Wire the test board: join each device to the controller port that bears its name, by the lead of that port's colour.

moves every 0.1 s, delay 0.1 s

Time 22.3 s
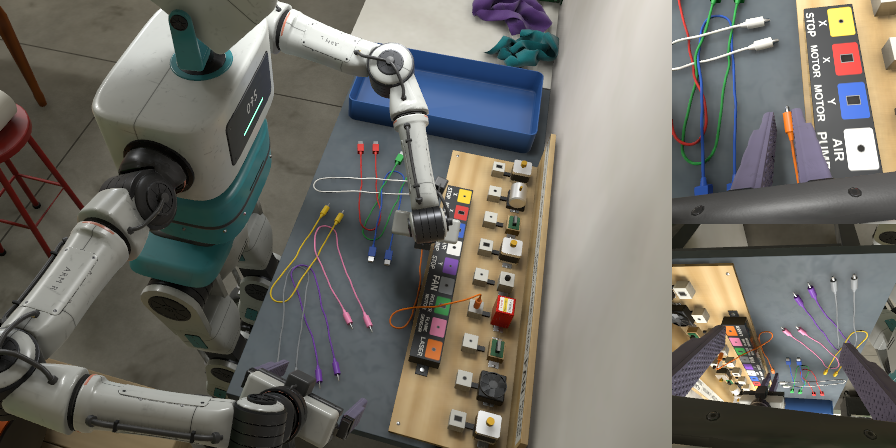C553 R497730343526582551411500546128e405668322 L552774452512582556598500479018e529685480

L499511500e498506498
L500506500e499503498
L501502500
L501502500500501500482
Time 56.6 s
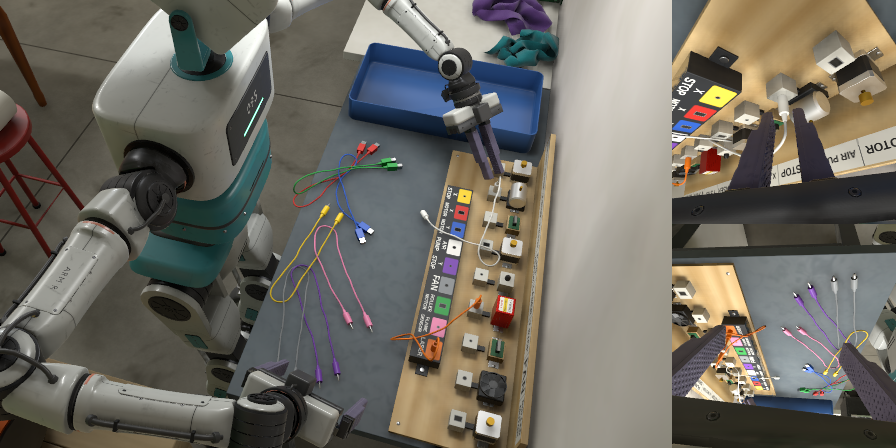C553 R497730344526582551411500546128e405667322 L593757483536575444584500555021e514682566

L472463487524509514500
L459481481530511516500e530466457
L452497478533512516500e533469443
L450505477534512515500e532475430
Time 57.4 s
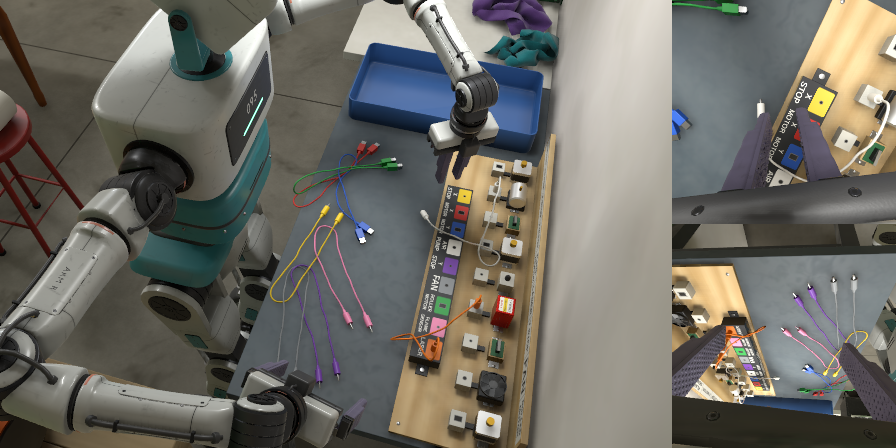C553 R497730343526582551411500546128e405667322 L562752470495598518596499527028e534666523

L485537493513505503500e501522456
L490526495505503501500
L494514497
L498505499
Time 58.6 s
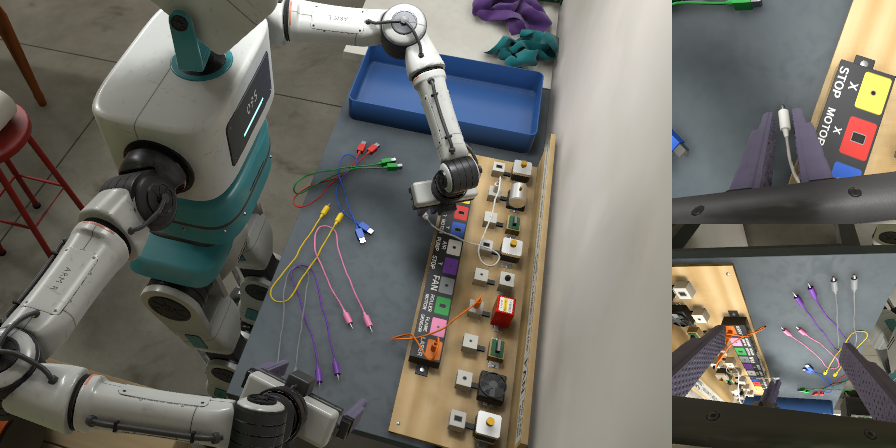C553 R497730343526582551411500546128e405667322 L554774466492591540598500520019e535679501

L500511500
L500505500
hold
L500500500
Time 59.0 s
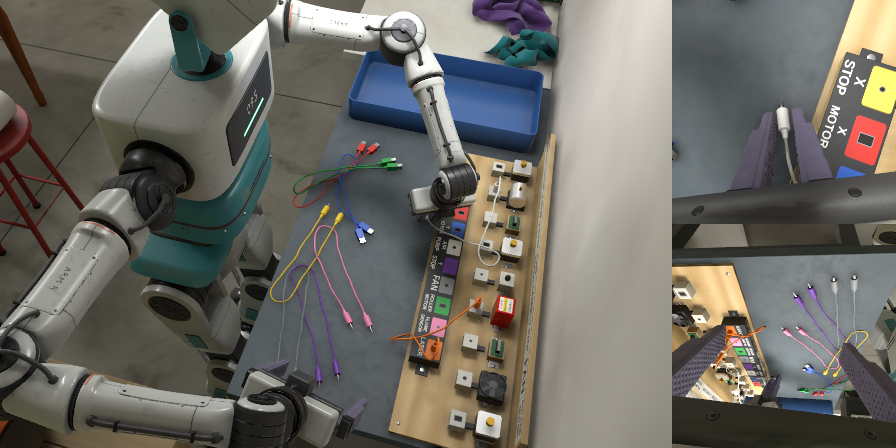C553 R497730343526582551411500546128e405667322 L555778466492591540598500520019e535682501

L500500500500500500481
hold
L500500500
hold
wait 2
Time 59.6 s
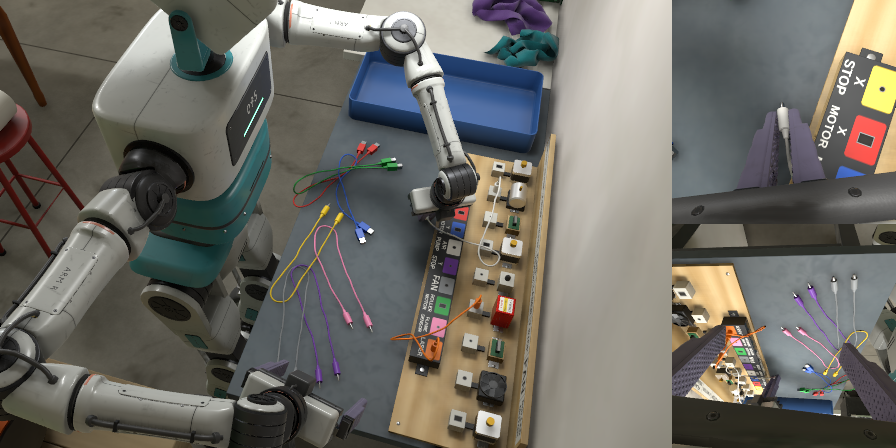C553 R497730343526582551411500546128e405667322 L555778466492591540598500520012e535682501

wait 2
L500493500499500500500
L500483500497500500500
L500469501491500499500e502473530
L500456501485500497500e500464546
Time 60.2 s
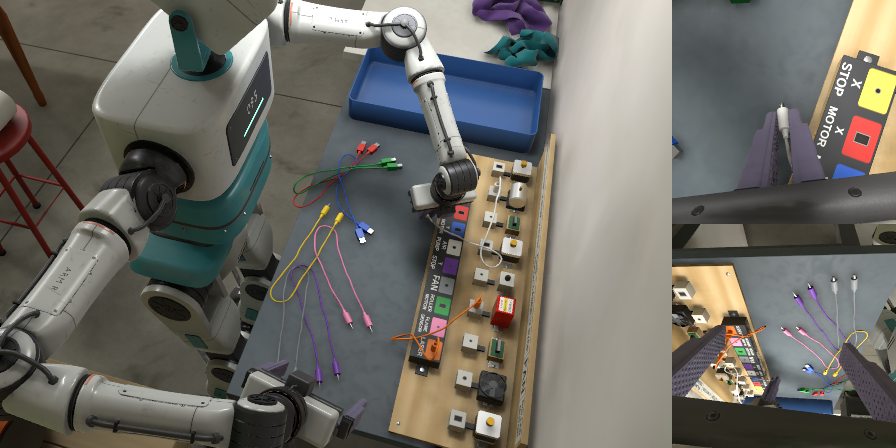C553 R497730343526582551411500546128e405667322 L555775466492592538598500520012e535680503

L501446499478500496500e494464562
L503444493473501496500e488475567
L510455476468502495500e486490558
L517470458464502494500e488506544
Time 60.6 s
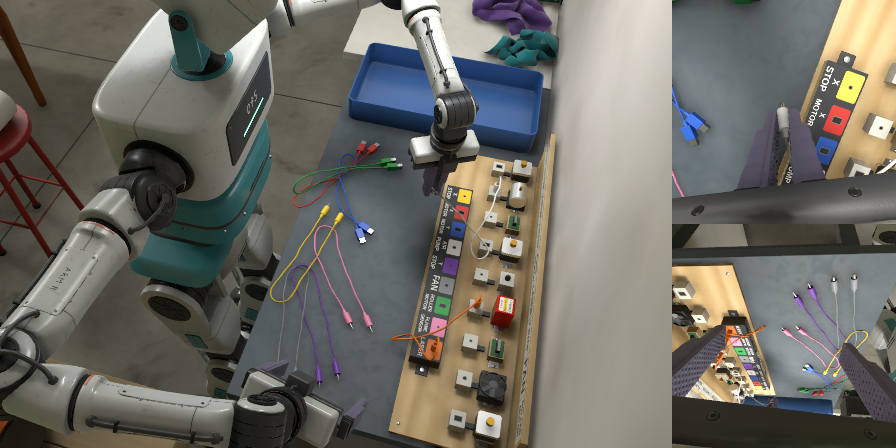C553 R497730344526582552411500546128e405667322 L556750463500600501598500519012e531665534

L523485447461501494500
L524501446461501494500
L520524460466501494500
L513541476473501495500
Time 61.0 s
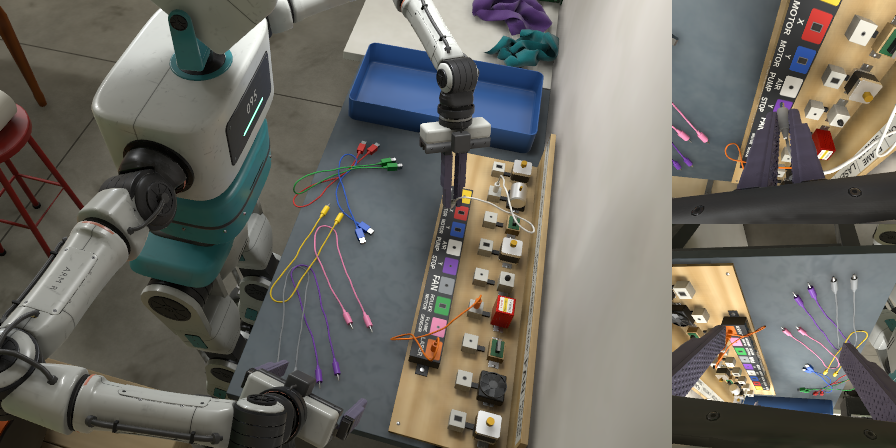C553 R497730343526582551411500546128e405667322 L564745444507588452599501516012e529674544

L506541489483500497500
L502532498492499498500e496521503
L500521501e498509501
L499511501
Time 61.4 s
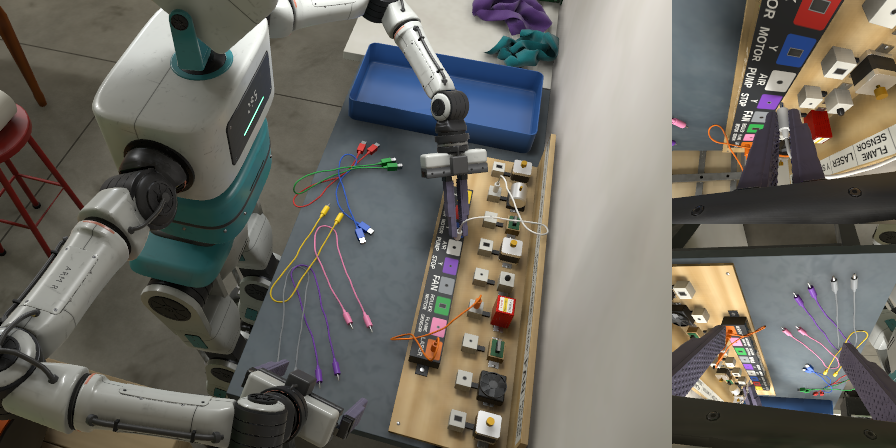C553 R497730344526582551411500546128e405667322 L567760437511571430599500515012e526690548

L499505500
hold
hold
hold
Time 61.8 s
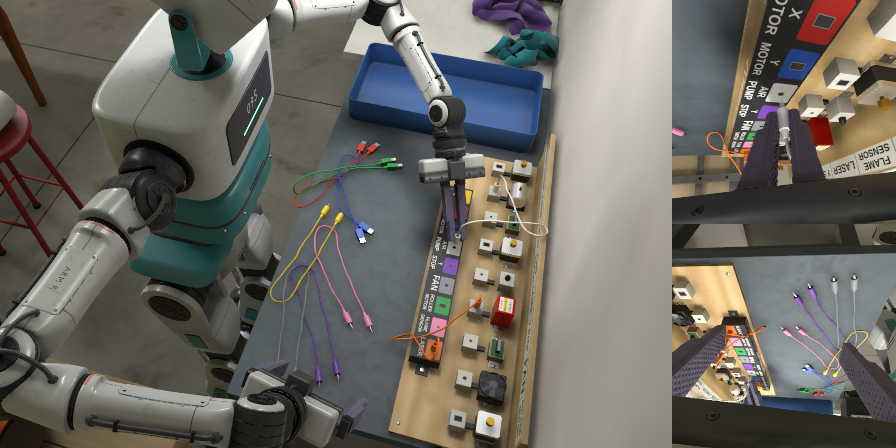C553 R497730343526582551411500546128e405667322 L567763437511571430599500516012e526692548

L500504500
L500507500
L500508500
L500507501
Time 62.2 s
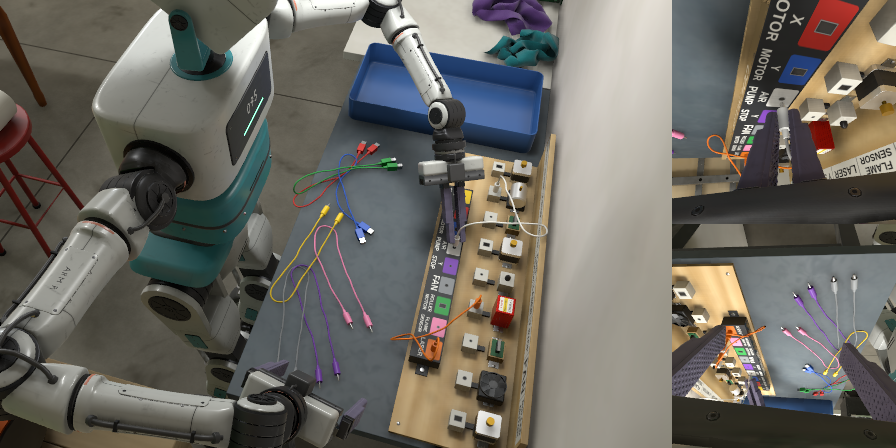C553 R497730343526582551411500546128e405667322 L567765437511571430599500515012e526693547

L500507501
L500508502501500500500
L499508502
hold
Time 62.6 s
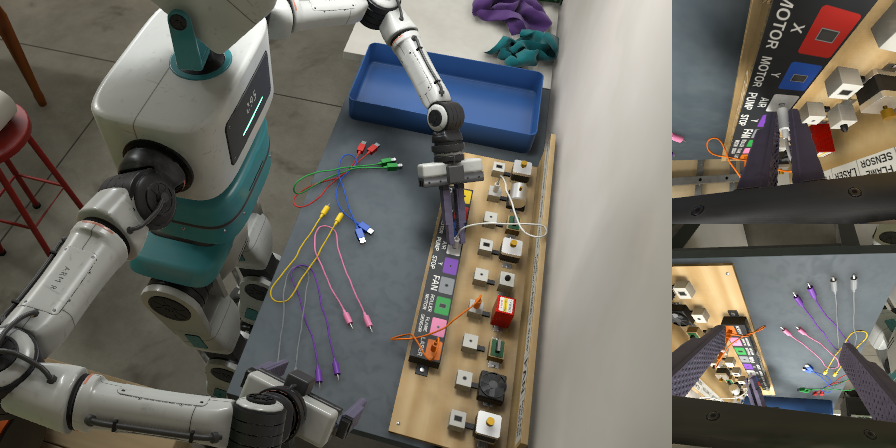C553 R496730344526582551411500546128e405667322 L567767438511570430599500515012e526694547

hold
L499508502502500501500
L499511502
L499515504503500501500
L499518505504500501500
L498521506
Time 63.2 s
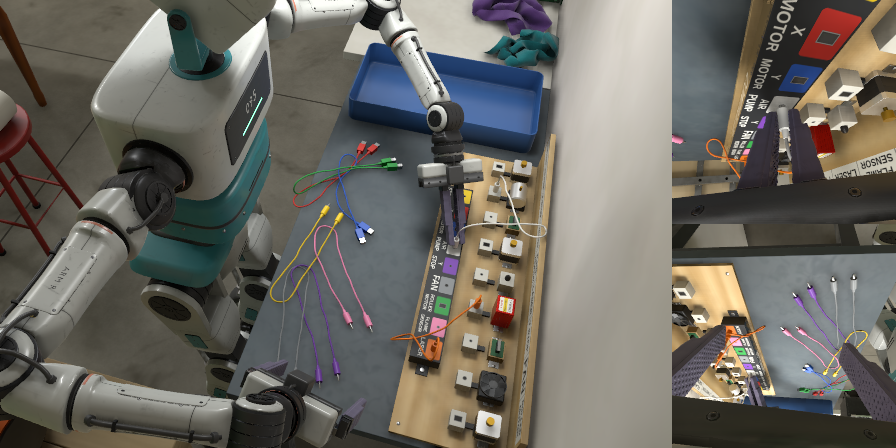C553 R496730344526582551411500546128e405667322 L567767438511570430599500515012e526694547

L498523507
L498520507505500502500
L498520507
hold
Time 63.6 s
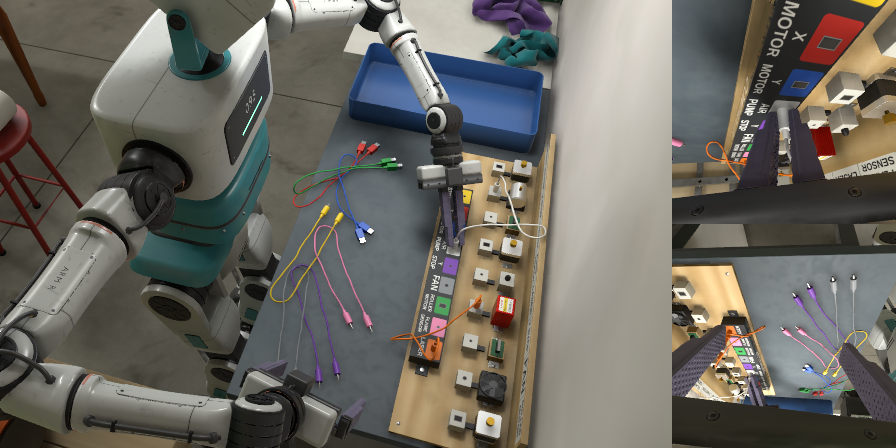C553 R496730343526582551411500546128e405667322 L567768438512570430599499515012e526695547

L498519507
L499511504503500502500
L499503501501500501500
L499501500
hold
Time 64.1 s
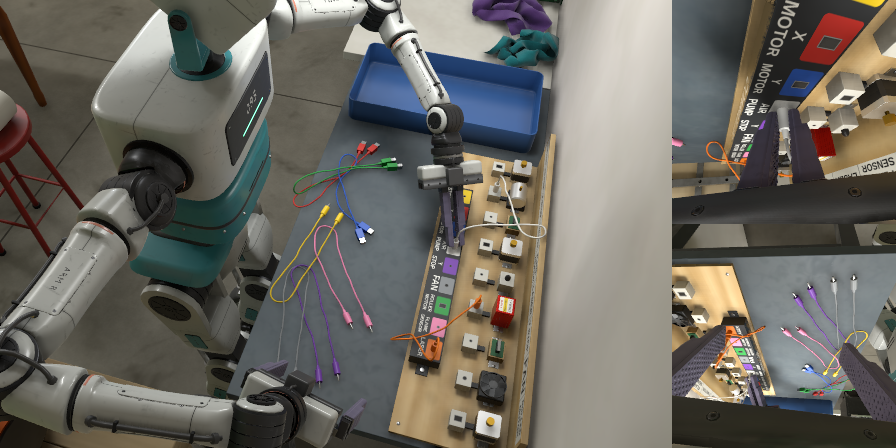C553 R497730343526582551411500546128e405667322 L567768438511570430599500516012e526695547

hold
hold
L499501500500501501510
L499501500500501501509
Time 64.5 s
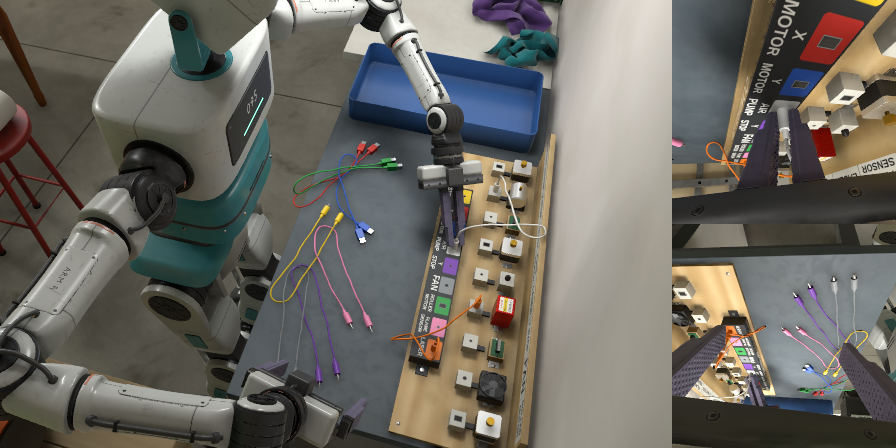C553 R497730343526582551411500546128e405667322 L567768438511571430599500516012e526695547

L499501500500500500500
hold
hold
L501499500
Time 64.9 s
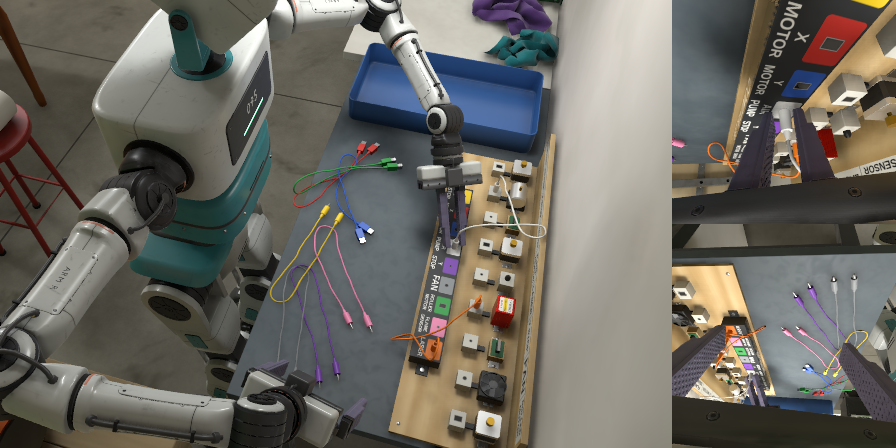C553 R497730343526582551411500546128e405667322 L567769438511571430599500515021e526695547

L501498501
L500492504e499492505
L499483508500501500500
L498466510502506500500
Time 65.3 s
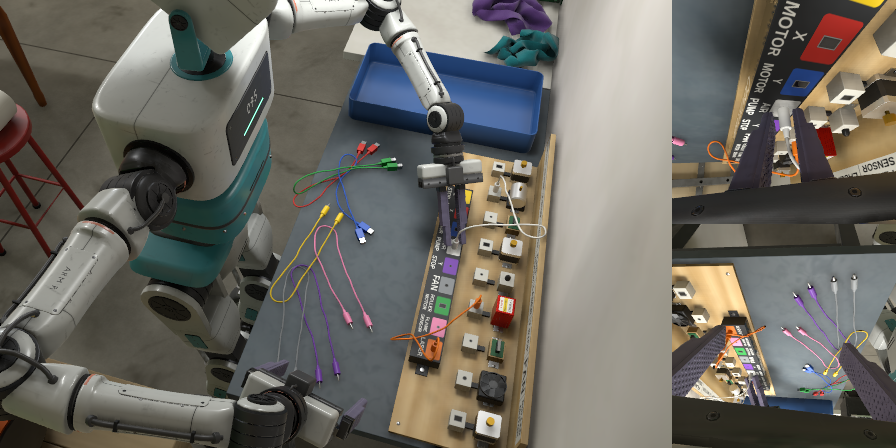C553 R497730343526582551411500546128e405667322 L567766439511571430599500515021e525692549

L498456511503510501500
L498469506502508501500e499496503
Le497511502
L500500500e497517500
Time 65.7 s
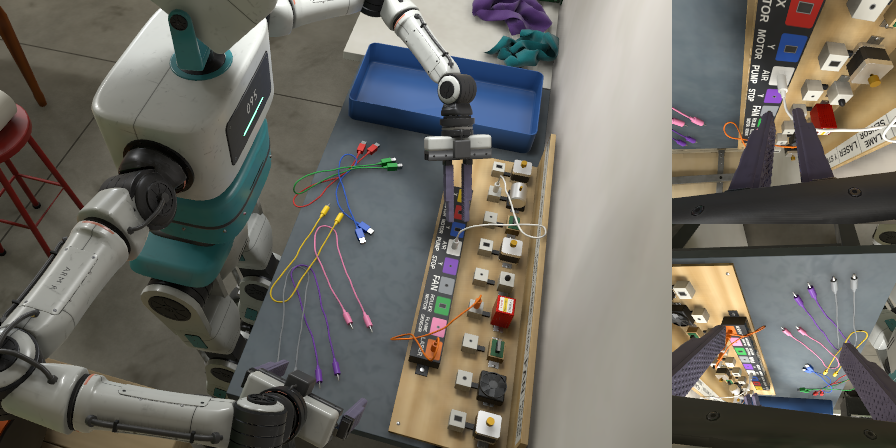C553 R497730343526582551411500546128e405667322 L566752442503573431600500505021e525689551

Le495520501
Le495520500
Le495521498
Le495521497
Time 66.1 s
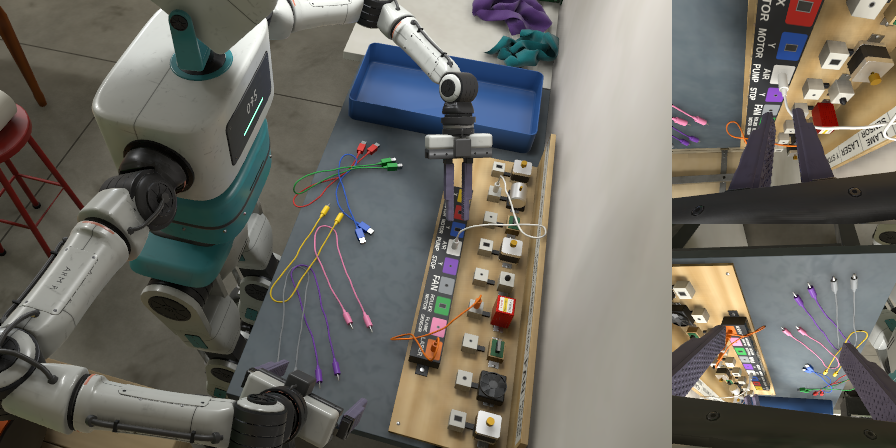C553 R497730344526582551411500546128e405667322 L566752442503573431600500504021e522700551

L493495498502506500500e499515493
L475481492506520499500
L459475487509533498500
L449484485511540497500
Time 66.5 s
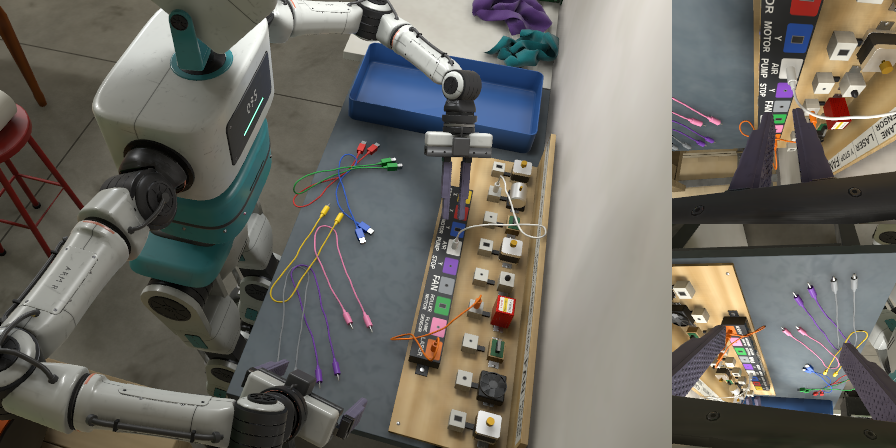C553 R497730344526582551411500546128e405667322 L561748441494576435600500491021e524702547

L445496484511543495500
L446500485510543494500
L448500485509543492500e514486450
L450500486508543490500e511480450
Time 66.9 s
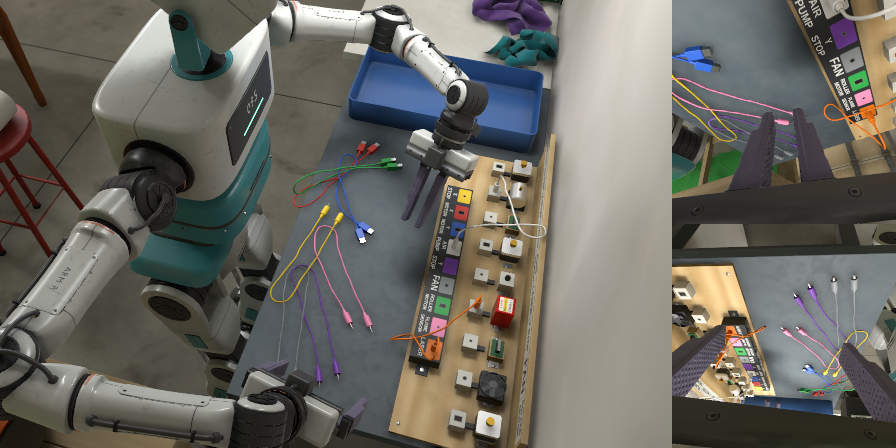C553 R497730343526582551411500546128e405667322 L535744433464587466568500427021e533696523

L451500486506543489500e506483451
L452500486504543489500e502486451
L452500486502543489500
L451501486500542489500
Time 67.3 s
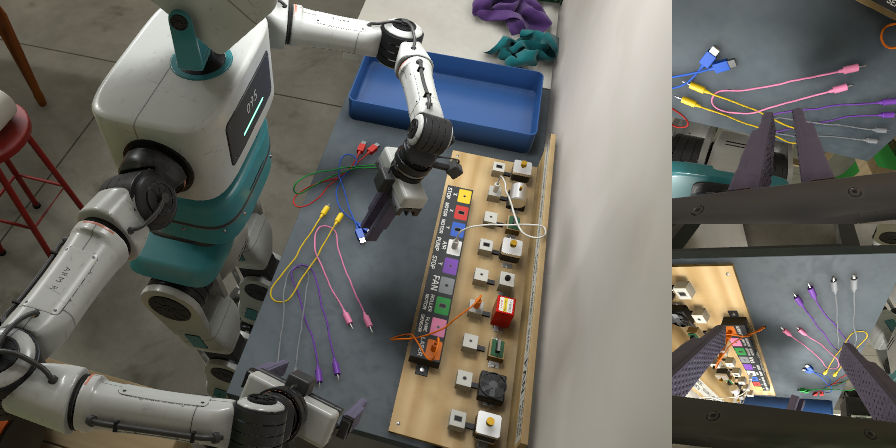C553 R497730344526582551411500546128e405668322 L516744428467594495515500401021e535690506

L451504486497541489500
L451513486495541489500
L453523486494540490500
L456534487493538492500e485507468
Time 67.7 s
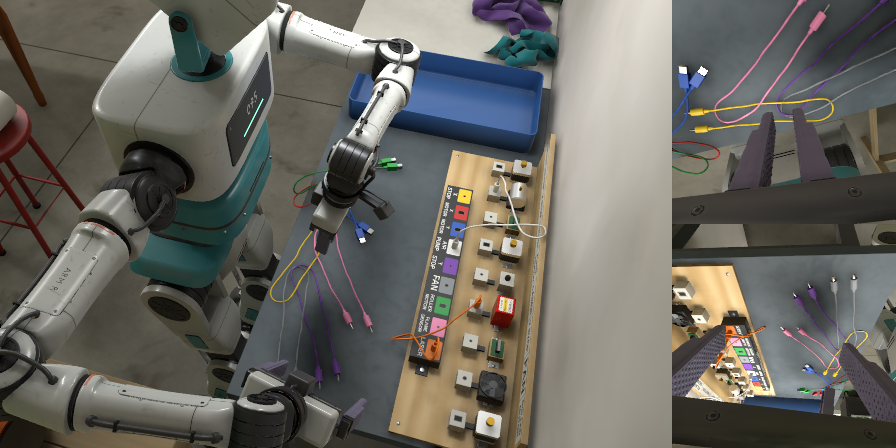C553 R497730343526582551411500546128e405668322 L494747422486599508452500412021e531688486

L458541488493534494500e484514473
L461542489494527496500e483525478
L466537490495518498500
L477526493497508500500
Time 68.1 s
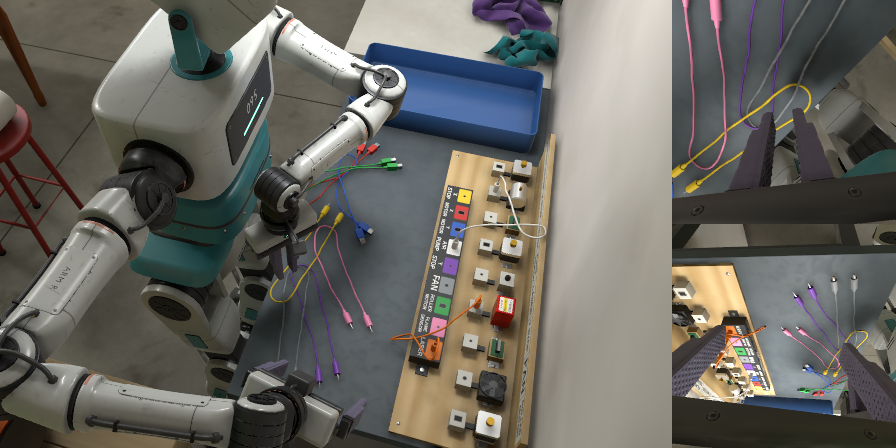C553 R497730343526582551411500546128e405667322 L475764416500600502414501448021e523695473

L487515496
L494506498
L499501500500500500500
hold
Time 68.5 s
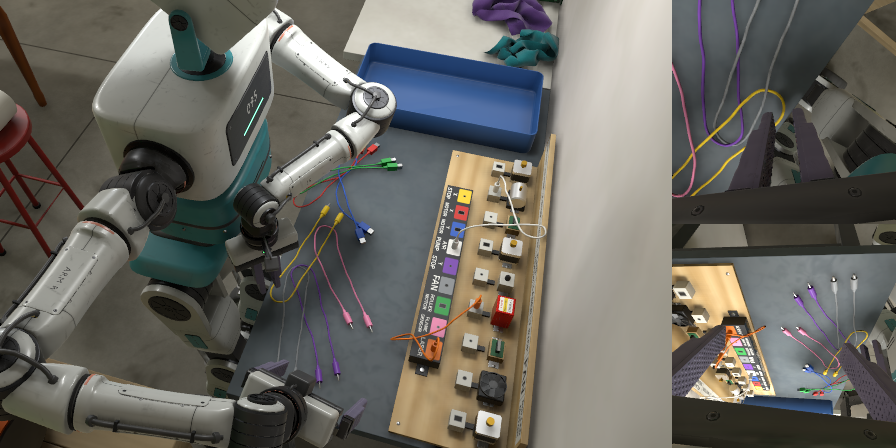C553 R497730344526582551411500546128e405667322 L468772414500600500411500455021e519700469

hold
hold
L500508500
L501515500
L501517500
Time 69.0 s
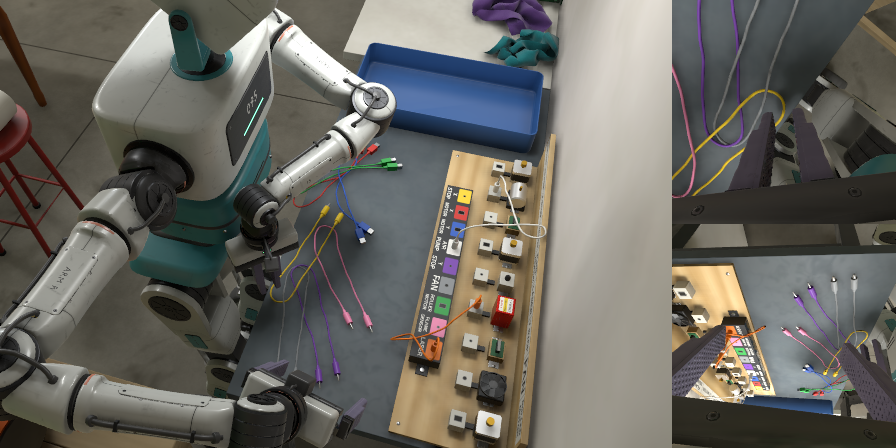C553 R497730343526582551411500546128e405667322 L468773414500600500411500455021e519700469

L500517500500499501491
L500512501
L500506500500500500479
L500502500
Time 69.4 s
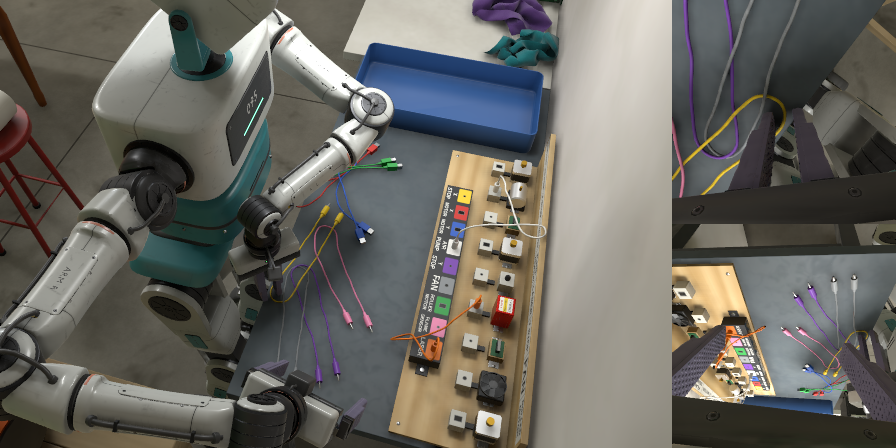C553 R497730343526582551411500546128e405667322 L468780415499600500411500454021e519703470

hold
L500501500
L500500500
L500492500
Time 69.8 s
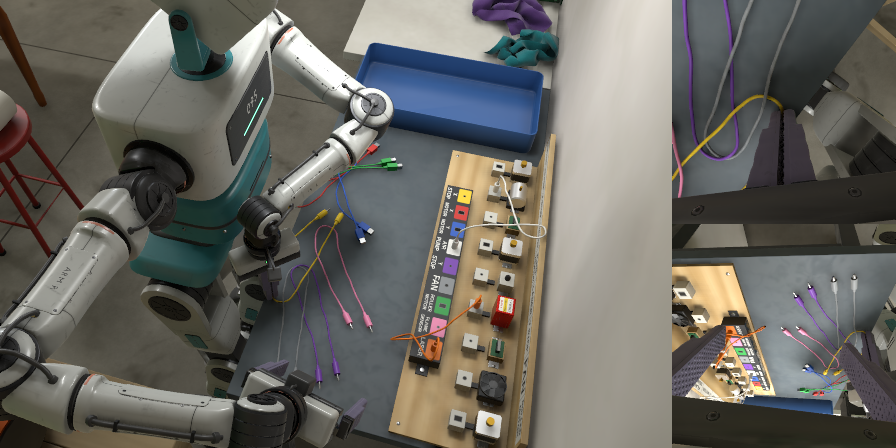C553 R497730343526582551411500546128e405667322 L468780415500600500411500455002e518703470

L500481499500499500500
L500463498502495502500
L500447497505490505500
L500442496509481509500
